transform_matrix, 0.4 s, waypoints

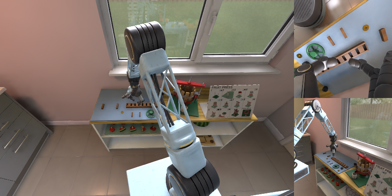R 724 74 128, 0 0 -100, 76 65 -1, 30, tips 0 -28 158, 30 124 157, 0 25 160, -30 123 159. Camera 17 180 919, 66 -19 -72, -28 -96 0
matrix: -0.652 0.758 -0.003 0.724 0.758 0.652 -0.005 0.074 -0.002 -0.005 -1.000 0.128; gripper: 0.030; thumb: 0.000 -0.028 0.158; index: 0.030 0.124 0.157; middle: 0.000 0.025 0.160; ring: -0.030 0.123 0.159

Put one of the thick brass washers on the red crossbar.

matrix: -0.869 0.495 -0.007 0.732 0.495 0.869 0.003 0.208 0.007 0.000 -1.000 0.050; thumb: 0.000 -0.028 0.157; index: 0.030 0.125 0.157; ring: -0.030 0.126 0.156
